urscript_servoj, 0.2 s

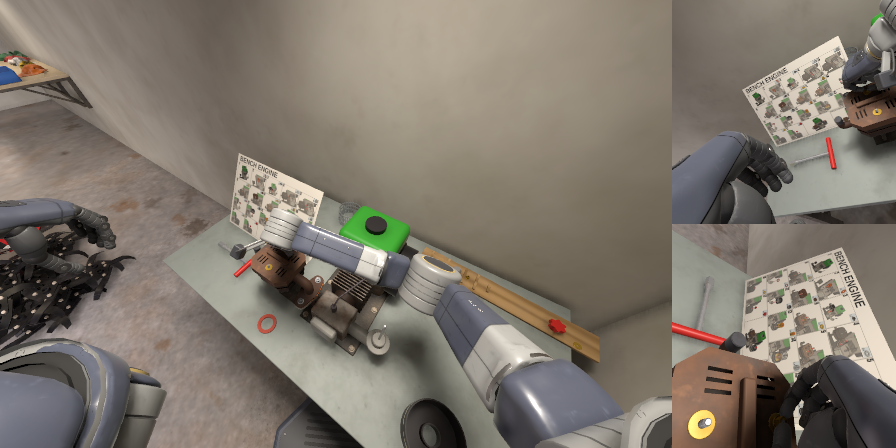R joints -17 61 -64 69 22 -79 43, 496 181 188, 7 -12 -99, 86 51 0, 0, tips 18 36 106, 19 56 108, 6 44 68, -10 40 60, -21 40 54. L joints 97 69 -32 110 91 -114 -7, 296 436 413, 0 -1 -100, -99 17 0, 35, tips 15 -22 124, 21 -72 126, 4 -72 125, -13 -73 121, -28 -74 110. Torso joints 601. Base. Head 5 47. Camera 112 9 722, 68 5 -73, 8 -100 0
servoj([-0.2884, 1.0673, -1.1246, 1.2113, 0.3923, -1.3757, 0.7485]) # right
rq_move(255) # right
set_thumb([0.018, 0.036, 0.106]) # right
set_index([0.019, 0.056, 0.108]) # right
set_middle([0.006, 0.044, 0.068]) # right
set_ring([-0.010, 0.040, 0.060]) # right
set_little([-0.021, 0.040, 0.054]) # right
servoj([1.6876, 1.2078, -0.5554, 1.9177, 1.5883, -1.9829, -0.1138]) # left
rq_move(161) # left
set_thumb([0.015, -0.022, 0.124]) # left
set_index([0.021, -0.072, 0.126]) # left
set_middle([0.004, -0.072, 0.125]) # left
set_ring([-0.013, -0.073, 0.121]) # left
set_little([-0.028, -0.074, 0.110]) # left
set_torso([0.601])
set_base([0.000, 0.000, 0.0000])
set_head([0.0803, 0.8206])

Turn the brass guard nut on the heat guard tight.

servoj([-0.3003, 1.0623, -1.1144, 1.2076, 0.3713, -1.3975, 0.7789]) # right
rq_move(250) # right
set_thumb([0.018, 0.034, 0.106]) # right
set_index([0.018, 0.059, 0.108]) # right
set_middle([0.006, 0.043, 0.070]) # right
set_ring([-0.010, 0.040, 0.062]) # right
set_little([-0.021, 0.040, 0.055]) # right
servoj([1.6857, 1.2094, -0.5556, 1.9197, 1.5889, -1.9824, -0.1095]) # left
set_thumb([0.015, -0.021, 0.125]) # left
set_little([-0.029, -0.074, 0.109]) # left
set_base([0.000, 0.000, 0.0003])
